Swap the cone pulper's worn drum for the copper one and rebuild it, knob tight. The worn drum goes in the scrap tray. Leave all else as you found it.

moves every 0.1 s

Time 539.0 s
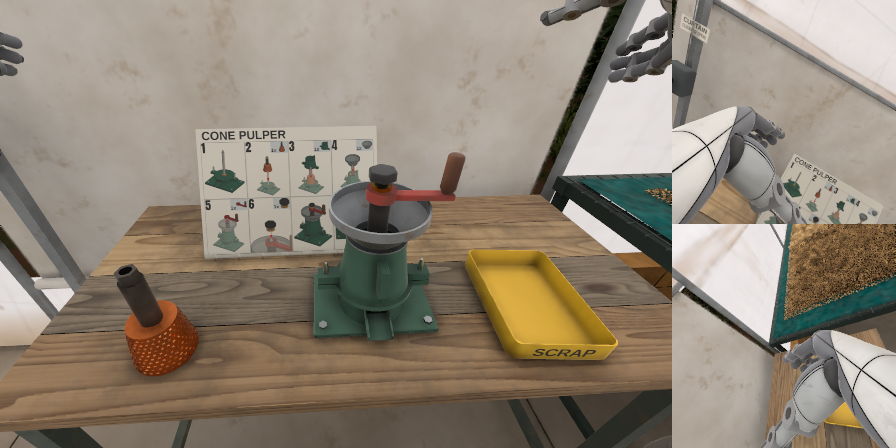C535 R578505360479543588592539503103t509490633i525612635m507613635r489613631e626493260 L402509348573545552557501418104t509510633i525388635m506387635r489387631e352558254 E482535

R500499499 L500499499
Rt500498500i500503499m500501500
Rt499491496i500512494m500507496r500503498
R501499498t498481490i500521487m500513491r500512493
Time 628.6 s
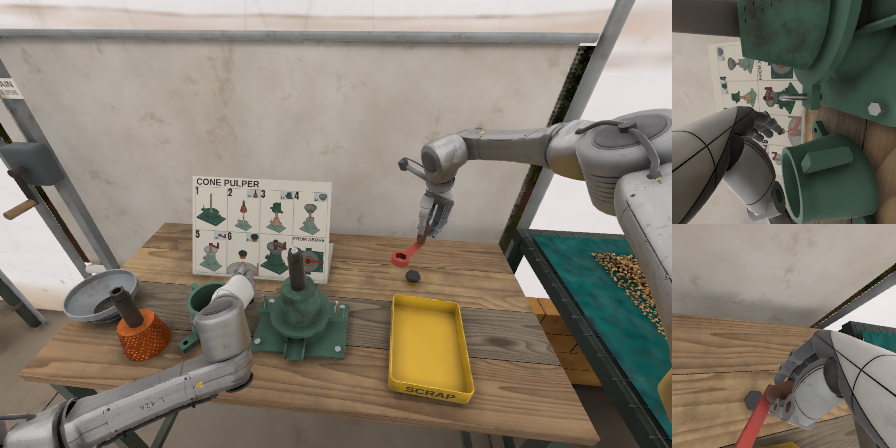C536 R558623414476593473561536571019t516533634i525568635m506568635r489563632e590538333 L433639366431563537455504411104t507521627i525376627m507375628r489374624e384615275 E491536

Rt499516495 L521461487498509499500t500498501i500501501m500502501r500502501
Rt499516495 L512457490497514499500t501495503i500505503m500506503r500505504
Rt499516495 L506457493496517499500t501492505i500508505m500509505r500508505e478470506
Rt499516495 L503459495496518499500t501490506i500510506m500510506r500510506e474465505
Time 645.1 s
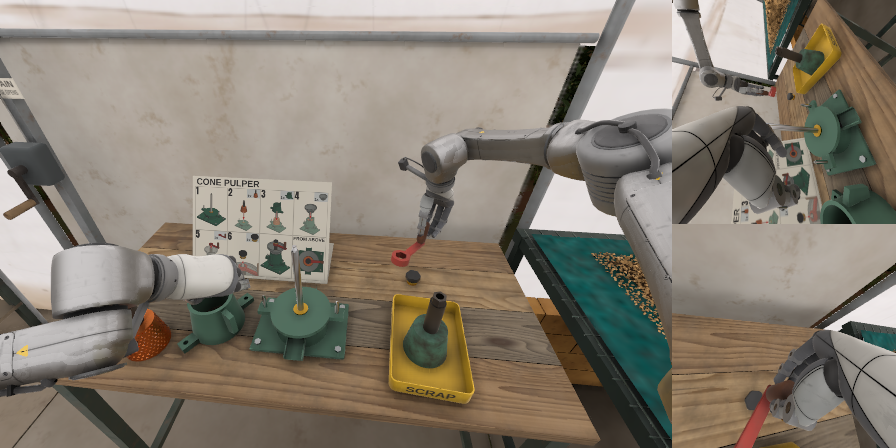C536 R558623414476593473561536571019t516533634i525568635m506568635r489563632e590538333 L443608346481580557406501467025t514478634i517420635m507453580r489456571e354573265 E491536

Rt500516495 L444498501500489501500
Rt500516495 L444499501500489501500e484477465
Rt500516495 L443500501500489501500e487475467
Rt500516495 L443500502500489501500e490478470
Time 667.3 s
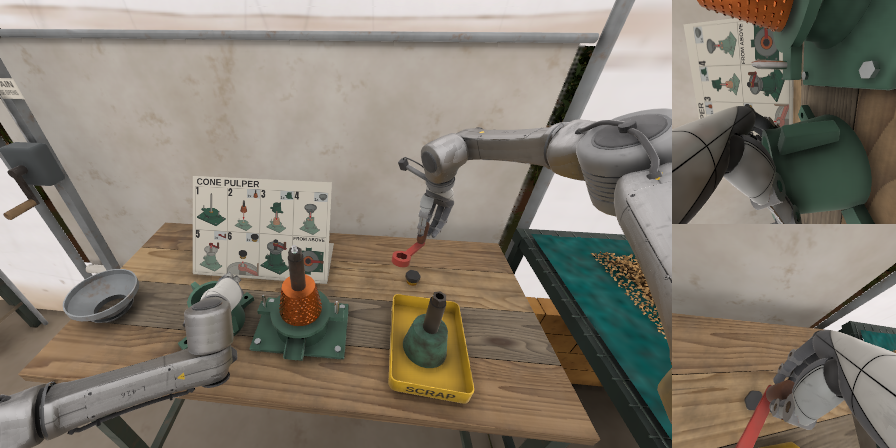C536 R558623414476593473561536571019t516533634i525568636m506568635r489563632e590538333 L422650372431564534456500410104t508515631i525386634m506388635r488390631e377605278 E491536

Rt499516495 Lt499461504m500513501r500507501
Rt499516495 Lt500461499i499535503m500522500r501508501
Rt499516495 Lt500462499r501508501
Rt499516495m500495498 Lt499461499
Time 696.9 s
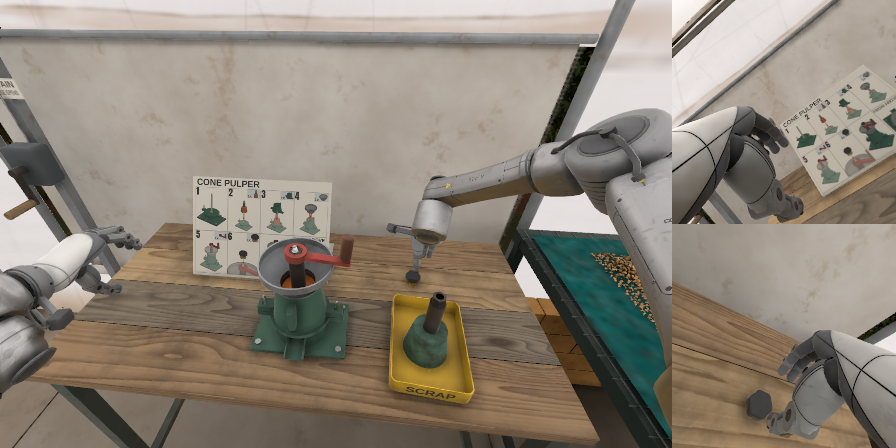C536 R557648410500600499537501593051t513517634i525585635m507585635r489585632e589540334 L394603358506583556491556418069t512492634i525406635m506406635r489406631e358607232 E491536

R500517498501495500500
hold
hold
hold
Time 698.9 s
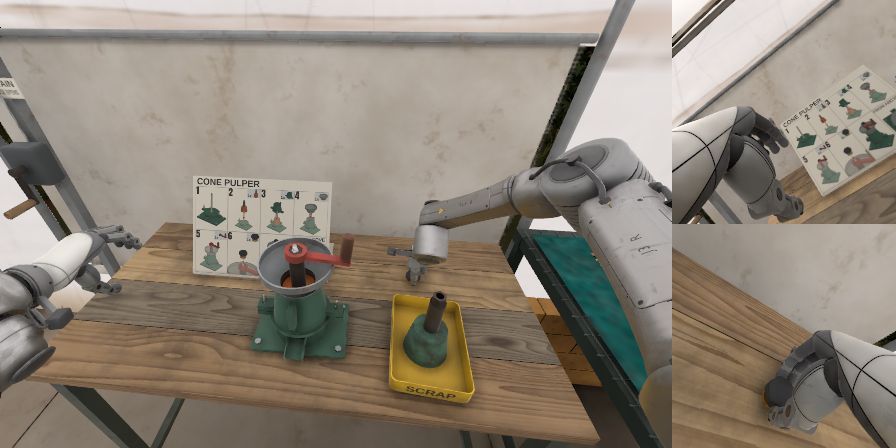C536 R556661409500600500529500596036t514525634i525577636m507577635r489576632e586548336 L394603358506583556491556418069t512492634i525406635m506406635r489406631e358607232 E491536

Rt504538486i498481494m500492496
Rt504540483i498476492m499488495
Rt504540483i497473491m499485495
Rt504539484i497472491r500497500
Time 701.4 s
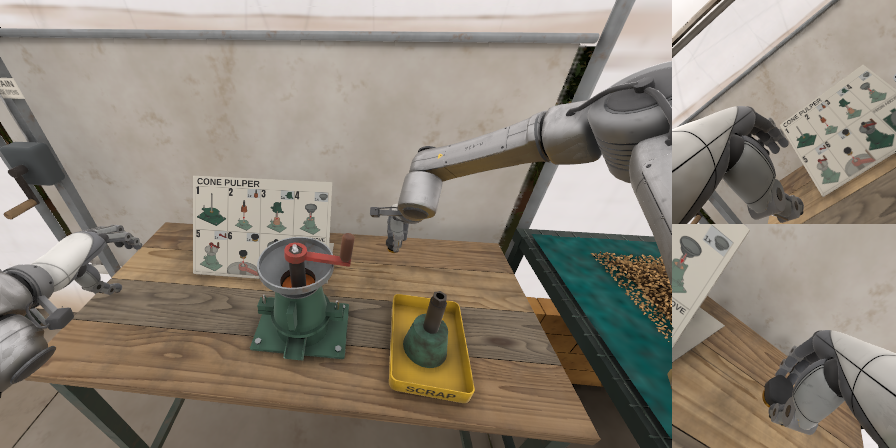C536 R536626406500600500504500600033t515527634i526577635m507576635r489571632e587524332 L394603358506583556491556418069t512492634i525406635m506406635r489406631e358607232 E491536

R455467489500484501500t501528491e488488501
R455468486499483501500t501528491e490489500
R456468482499483501500t501528491
R458469479500483500500t501528491
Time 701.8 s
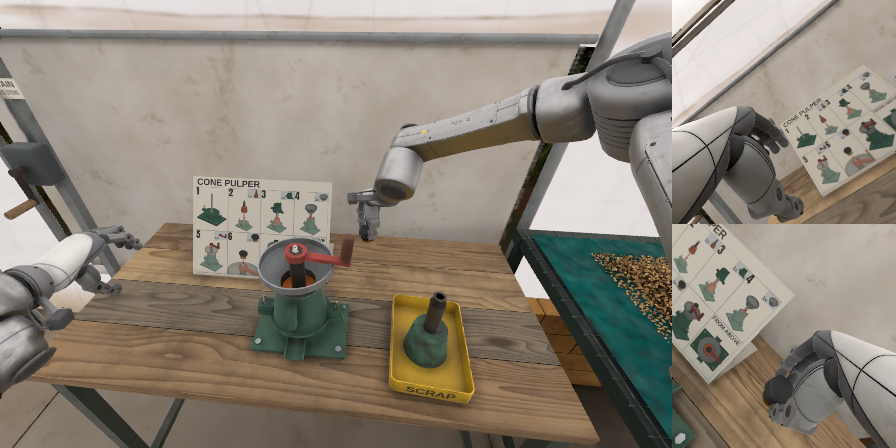C536 R517613401500600500480500598033t515527634i526577635m507576635r489571632e583518331 L394603358506583556491556418069t512492634i525406635m506406635r489406631e359607232 E491536

R460470475500484500500t501528491
R461469473500484501500t501528491m500491497
R462470470500483501500t501527491
R464471468500483501500t501527491
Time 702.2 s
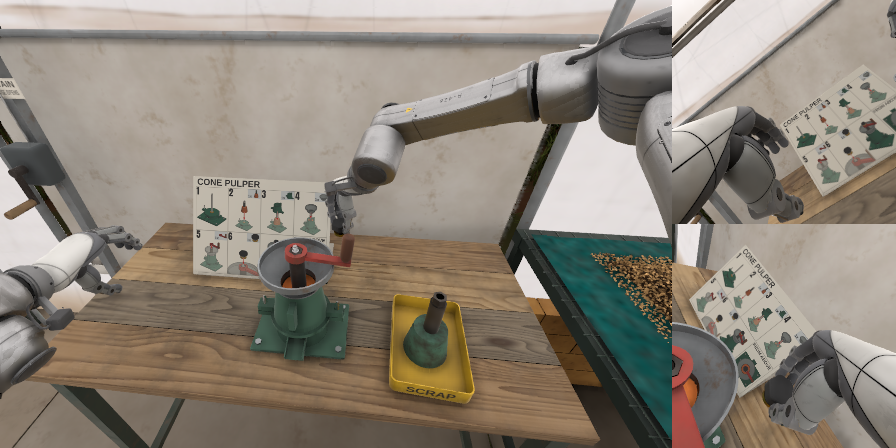C536 R500600390500600501457500591033t515527634i526577635m507576635r489571632e581513330 L394603358506583556491556418069t512492634i525406635m506406635r489406631e359607232 E491536

R466472466499484500500t501528491
R466473465499484500500t501528491e491491498
R465477464499483501500t501528491e489493499
R466483465500484501500t501528491e488498502
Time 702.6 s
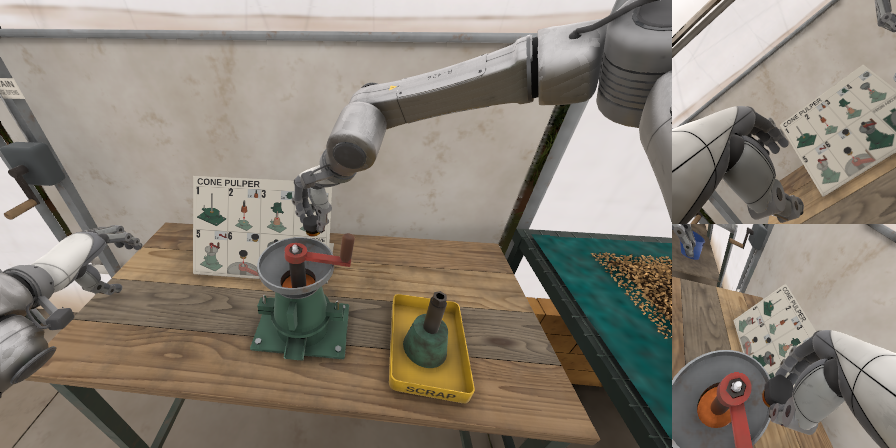C536 R485589377500600500437500578033t515527634i526577635m507576635r489571632e577507328 L394603358506583556491556418069t512492634i525406635m506406635r489406631e359607232 E491536

R474495472500487501500t501528491e489504505
R485507483499492500500t501528491
R494510492t501528491
R500505497t501528491
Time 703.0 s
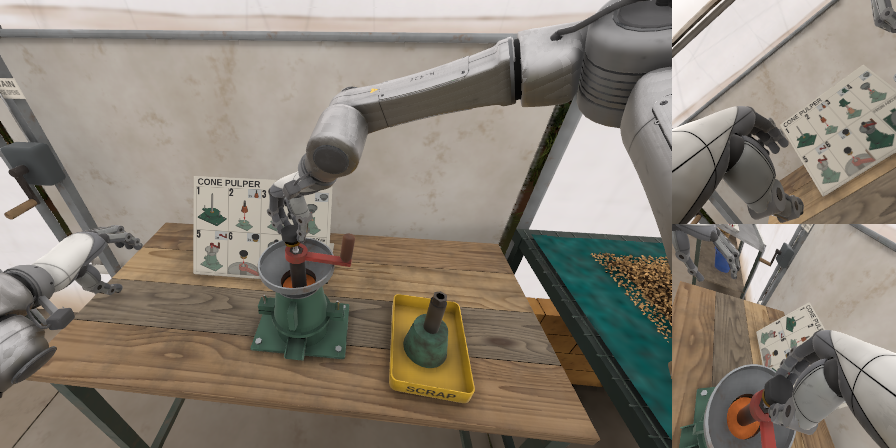C536 R477590369501600500428501569033t515527634i526577635m507576635r489571632e574509330 L395603358506583556491556418069t512492634i525406635m506406635r489406631e359607232 E491536

R502501499500500501500t500528491
Rt500528491
Rt500528491
R503500500t500528491
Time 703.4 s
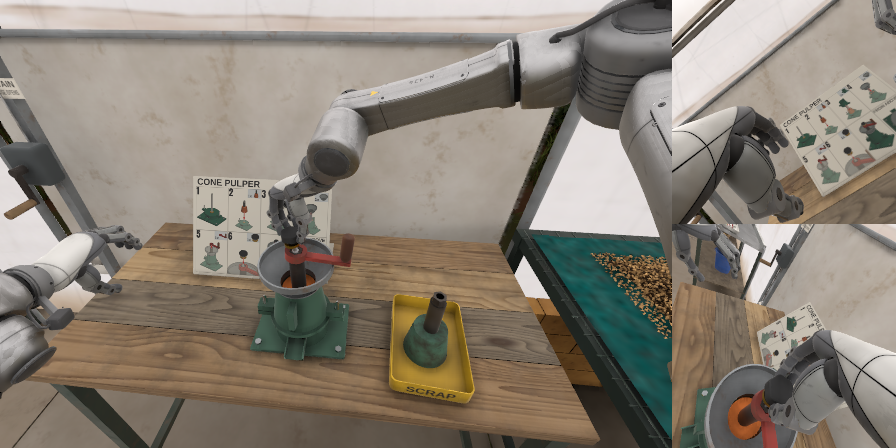C536 R477591369500600500428500569033t515527634i526577635m507576635r489571632e574509330 L395603358506583556491556418069t512492634i525406635m506406635r489406631e359607232 E491536

R504502501t500528491
R504504501t500528491
R503504500t500528491
R502504499t500528491
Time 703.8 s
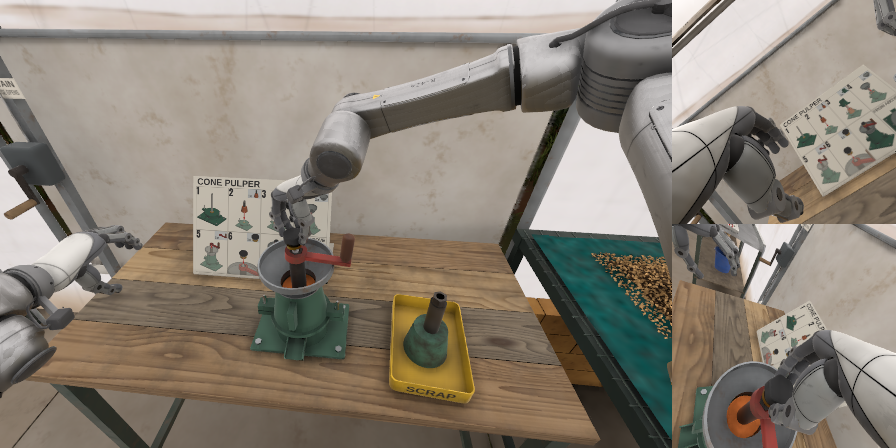C536 R478592369500600500428500569033t515527634i526577635m507576635r489571632e575510330 L394603358506583556491556418069t512492634i525406635m506406635r489406631e359607232 E491536

R501504498t500528491
R501504498t500528491
R501504498t500528491
Rt500528491
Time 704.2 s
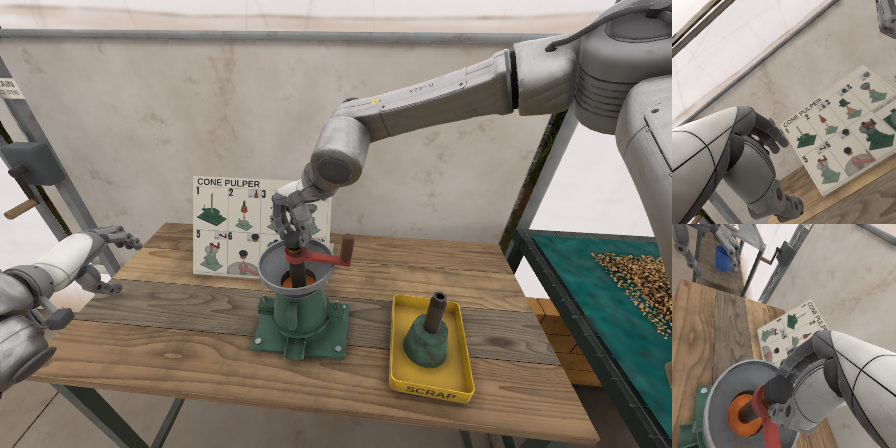C536 R478594369500600500428500569033t515527634i526576635m507576635r489571632e574511330 L394603358506583556491556418069t512492634i525406635m506406635r489406631e359607232 E491536

R501501498t500528491
Rt500528491
Rt500528490
R501501498500501500500t500528490
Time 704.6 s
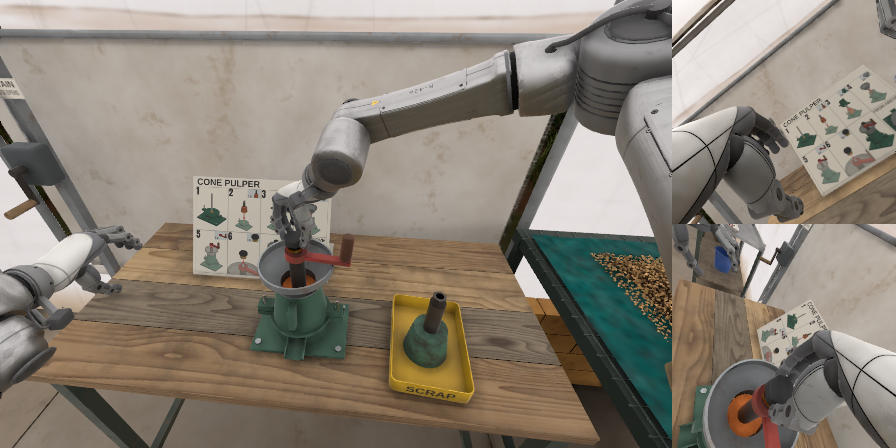C536 R478594369500600500428500569033t515527634i526576635m507576635r489571632e574511331 L394603358506583556491556418069t512492634i525406635m506406635r489406631e359607232 E491536

R500501498500514500500t500529490i497481494
R500501498499532499500t501530490i497480494m500490497
R500501498500544499500t501532489i497479494
R500501498500551499500t501532489e445476491
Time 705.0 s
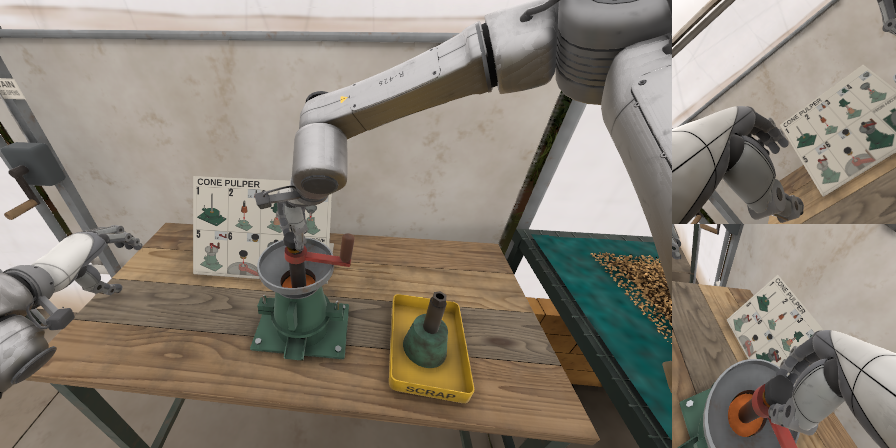C536 R478594369499600499466500594033t515527634i525576635m507576635r489571632e564502328 L394603358506583556491556418069t512492634i525406635m506406635r489406631e359607232 E491536

R501501499500555499500t501532489
R501501499500557499500t501532489
R501501499500557499500t501532489
R501501500500557499500t501531489e447512498
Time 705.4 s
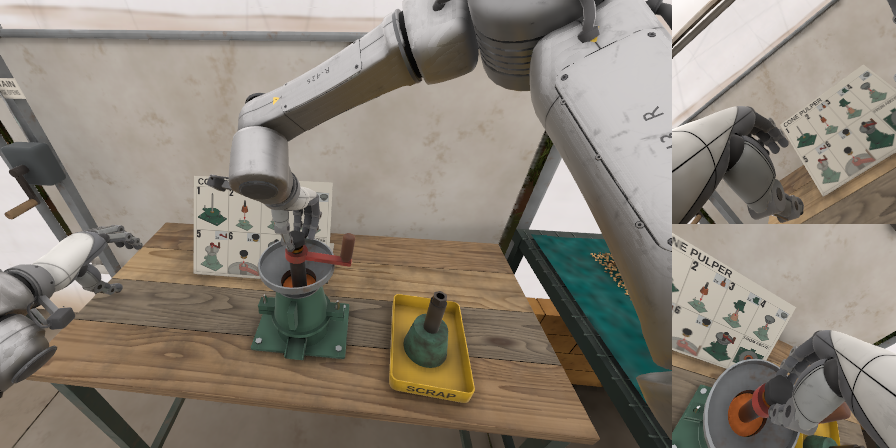C536 R478594369499600499544501590033t515527634i525576635m507575635r489571632e542499326 L395603358506583556491556418069t512492634i525406635m506406635r489406631e359607233 E491536

R502501500500557499500t501531489i498480494
R502501500500557499500t501531489m500491497
R502501500500557499500t500531490
R502501500500557500500t500531490i498481495
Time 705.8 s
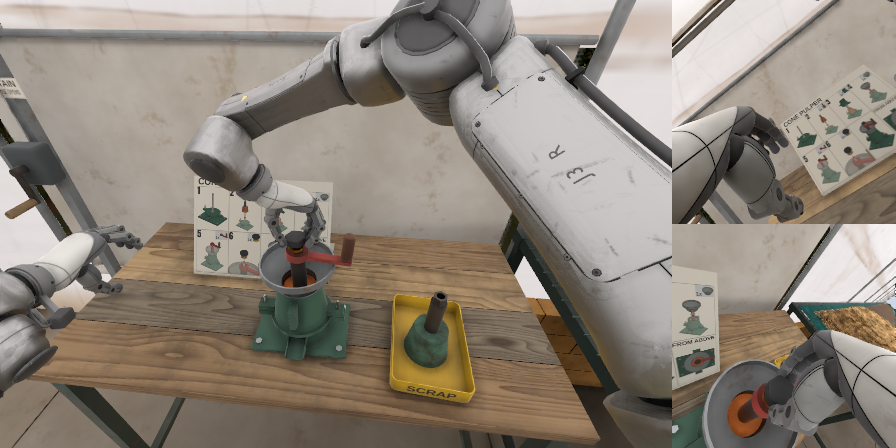C536 R478594369500600500595500530033t515526634i525575635m507575635r489571632e526507327 L395603358506583556491556418069t512492634i525406635m506406635r489406631e359607233 E491536

R503501500500557500500t500531490
R503501499500556500500t500531490i498482495m499492498
R503501499499556500500t500531490
R503501499499557500500t500530490i498483495
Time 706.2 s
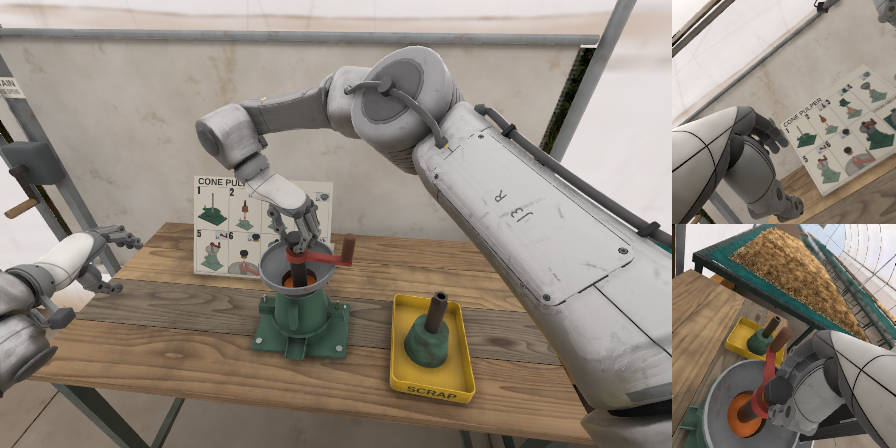C536 R478594369500600500592500462033t515526634i525575635m507575635r489571632e520523330 L395603358506583556491556418069t512492634i525406635m506406635r489406631e360607232 E491536

R503501499500557500500t500529491m500493498
R504501499500557500500t500529491e512530511
R504501499500556501500t500529491i498484495
R504501499500557501500t500528491
